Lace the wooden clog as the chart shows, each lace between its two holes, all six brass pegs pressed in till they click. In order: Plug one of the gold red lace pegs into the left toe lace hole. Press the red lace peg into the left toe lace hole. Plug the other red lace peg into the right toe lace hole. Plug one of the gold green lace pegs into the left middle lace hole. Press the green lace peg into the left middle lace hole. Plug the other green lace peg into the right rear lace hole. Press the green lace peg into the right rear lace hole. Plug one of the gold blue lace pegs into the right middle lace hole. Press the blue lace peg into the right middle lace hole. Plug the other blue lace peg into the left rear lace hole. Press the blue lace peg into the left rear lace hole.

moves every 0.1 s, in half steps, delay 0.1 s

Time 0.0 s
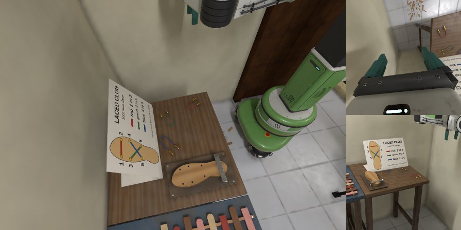C558 R517610466500600500516500401094e529559385

hold
B502502500
B508507500
B515513500
B521519500
B526524500
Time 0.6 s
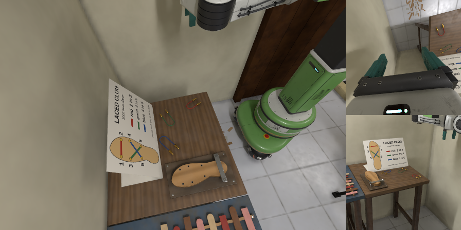C558 R511610460500600500516500401094e524559378

B530527500
B532528500
B531528500
B528526500
B524522501
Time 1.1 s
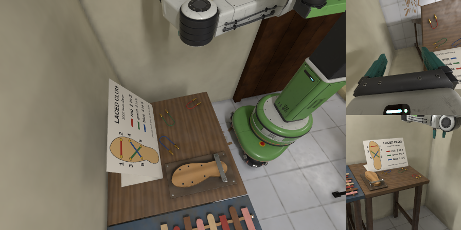C558 R499610444500600500516500401094e512559364

B518516501
B511510500
hold
hold
R500500502
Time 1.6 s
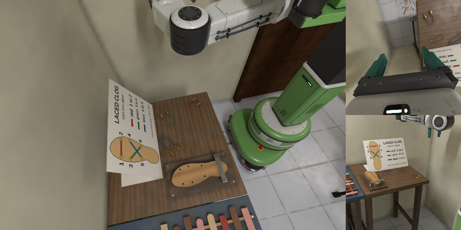C558 R494610437500600500516500401094e506559356

hold
hold
hold
R507520484505496492460 B500500500
R514542467509492485460
R522562449514488479460
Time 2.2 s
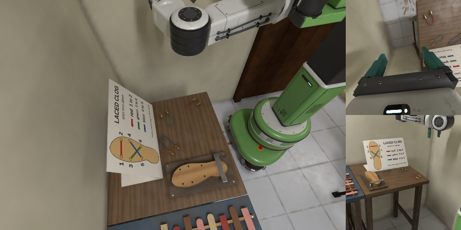C558 R494611436502600501517501401094e506561354

R526572442516486475500
R527578438516484471500e570580427
R527580436516484469460e575576435
R529580436514484469460
R529578436514484469461
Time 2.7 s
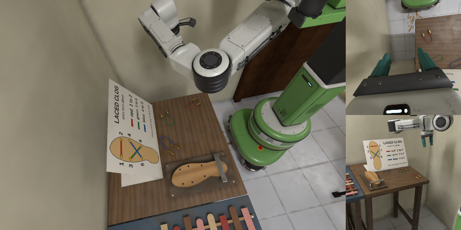C558 R500630420524596517530509405067e522581336

R529578438512486469500
R529580436512486469500
R529580438512486469500e561552483
R529580438511486467500e553544490
R529580438511488467500
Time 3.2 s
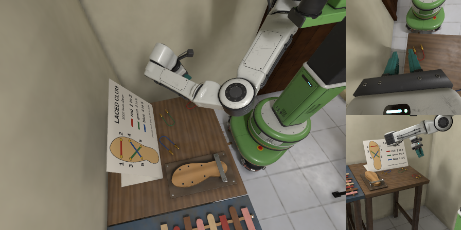C558 R508651403546582533546510412028e541598328

R528580442510490469500
R526574452508490471500
R523564464504492474500
R517550481503496480500
R512538497503498488500
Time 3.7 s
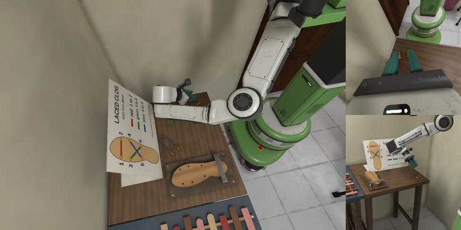C558 R515671389563563545556502417028e550609330

R508522503500498494500
hold
hold
hold
hold
R504512504
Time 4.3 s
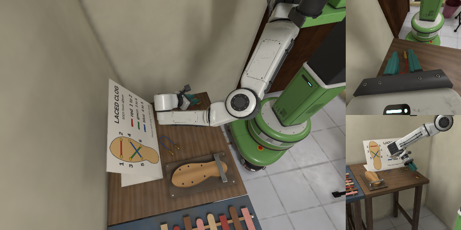C558 R517676389566559547558500418028e550613332

R510526507e500506504
R513532509
R513530509
R513530511
R511532511
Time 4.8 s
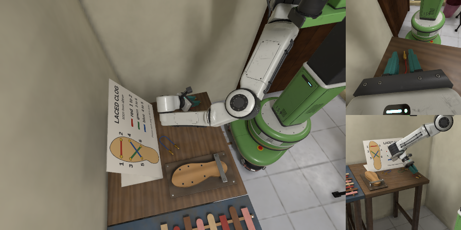C558 R520682390566559547557500418028e550615334

R511532509
R511532509
R510526507
R506518504
R504508502
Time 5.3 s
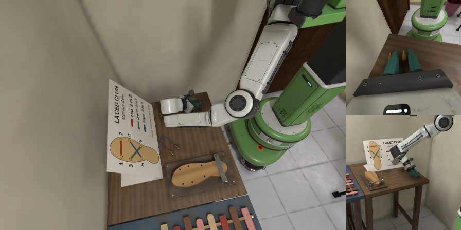C558 R523690392566559547557500418028e552619337

hold
hold
R500502502500500500472
hold
hold
hold
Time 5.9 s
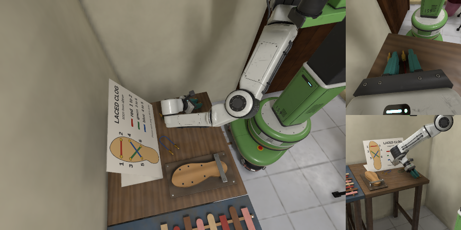C558 R523691393566559547558500418023e552619337

hold
hold
hold
hold
R500486502
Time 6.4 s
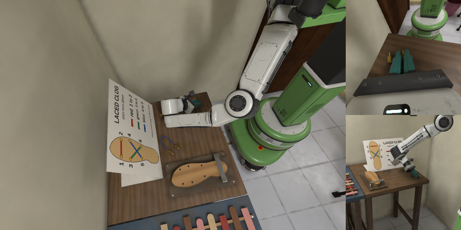C558 R523691393566559547557500418010e552619337

R500460502
R497432488500500506500e513466463
R492414467497502516500
R486420441494502528500
R480442416493502538500
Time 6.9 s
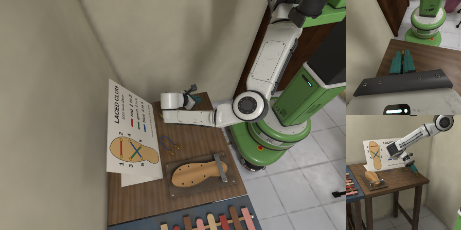C558 R522677388561565545557503418010e555613330

R475462400491504541500
R474474394489504543500e558444450
R472482392487506543500
R474486390487506543500
R474490392487506543500
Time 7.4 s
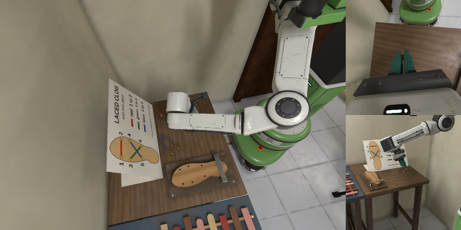C558 R515668361533587536549516415010e570598316

R472492390485506543500e568472481
R472494390483508543500e563474485
R472494390481508543500e563482491
R474496392479506541500e562496499
R474496390479506541500e560500502
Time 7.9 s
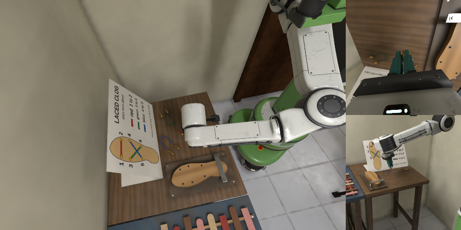C558 R508666329495598519535520408010e591592311

R472496390479508541500e556504506
R472496390477508540500e551512510
R472496392475506540500e545520513
R474498392475506540500e539528517
R476500398475506536500e529530518
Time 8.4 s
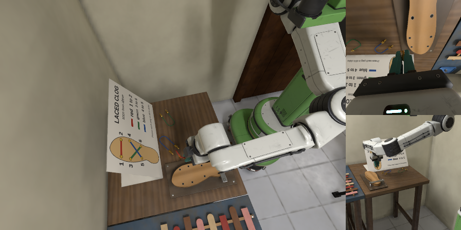C558 R501665302464593503524512404010e601594313

R479502410478504530500e517532519
R481508432482502525500e509532519
R487516457487502519500
R492524479491502513500
R496530496
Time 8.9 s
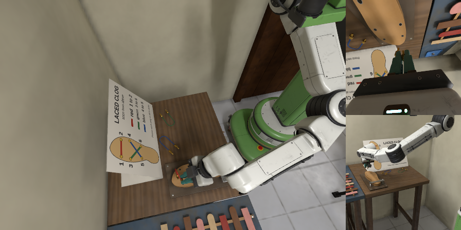C558 R497668283443582490518500402010e606602317

R500534502
R500534504
R502530502
R504522502
R506514502
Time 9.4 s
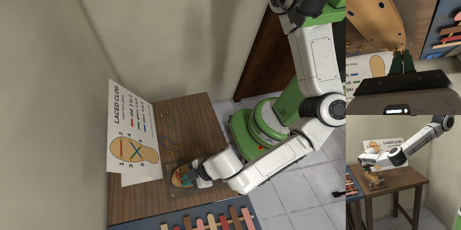C558 R497676283442581489518500402010e605608321

hold
hold
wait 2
R500504502
R500512502
R500514500
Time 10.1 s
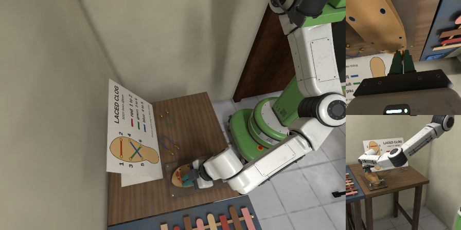C558 R498677283442581489518500402010e605609321

R500512500
R500510502
R500512502
R500510500
R500508500
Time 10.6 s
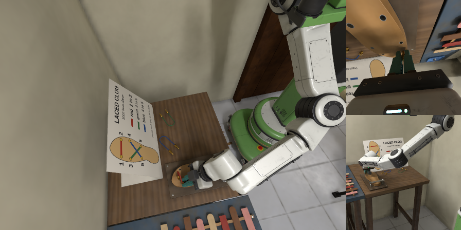C558 R498681283442581489518500402010e604611323

R500508502
hold
hold
hold
R498502502500500498510
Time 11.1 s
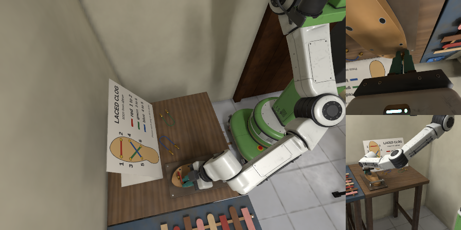C558 R498682283442580489518500402010e604612323

R498502502500500498508
hold
R500500502
hold
hold
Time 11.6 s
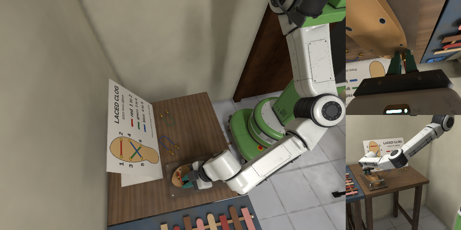C558 R498682283442581489518500402018e604611323

R502494500503500490500e489478481
R506486502506500472500
R506478502507500458500
R502478502507500454500
R500484504507500460500
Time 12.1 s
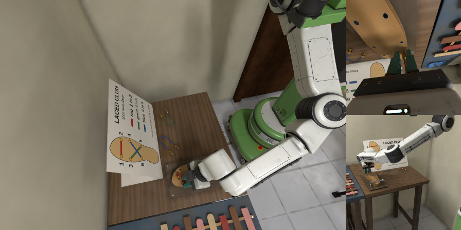C558 R498680284457590492518500402018e598603316

R497490510506500474500
R497500512503500488500
R497508508500500496500
R500514504e490500499
R500518504
